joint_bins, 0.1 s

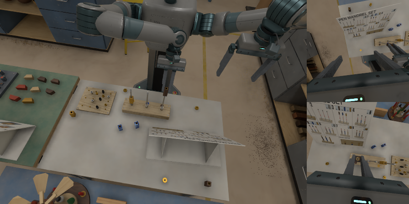R joints 117 9 -96 120 -90 84 111, 493 54 1081, 40 0 -92, 1 -100 0, 21. L joints 139 46 -107 94 -55 106 -132, 524 309 1287, 0 0 -100, 0 -100 0, 128. Torso joints 683. Base. Camera 996 14 1756, -52 -2 -85, -15 99 7

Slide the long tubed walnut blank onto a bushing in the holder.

125 127 125 130 124 127 131 1 128 128 128 128 128 128 128 255 128 128 128 128
